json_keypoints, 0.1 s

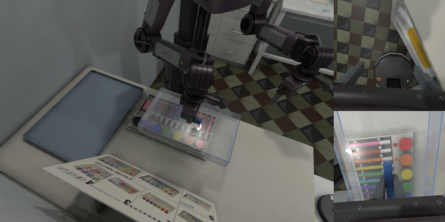R 342 -313 116, 0 0 -100, 60 -80 0, 16. L 433 95 98, 0 0 -100, 0 -100 0, 110. Base. Camera 606 -577 670, -49 30 -82, 49 87 2
{"right": {"points": [341.3, -313.1, 236.3, 330.9, -298.7, 116.3, 352.1, -327.2, 116.3]}, "left": {"points": [433.6, 94.5, 218.5, 433.3, 29.6, 98.4, 433.3, 159.6, 98.5]}, "base": [0.0, 0.0, 0.000]}

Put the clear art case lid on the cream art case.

{"right": {"points": [302.3, -331.2, 236.0, 296.5, -322.9, 116.0, 308.5, -338.9, 115.9]}, "left": {"points": [433.5, 94.7, 218.5, 433.3, 29.8, 98.5, 433.2, 159.8, 98.6]}}
